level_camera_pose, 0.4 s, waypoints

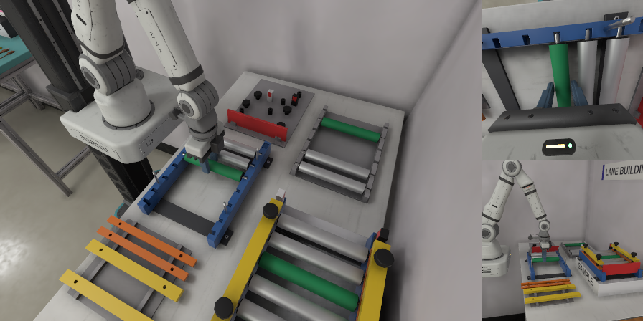R -104 590 471, 0 100 0, 45 0 89, 33. Base. Camera 1501, -2 78 63, 100 3 0
R474647368500600500545500589033 B500500500

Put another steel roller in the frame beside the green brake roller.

R474643368500600500545500589044
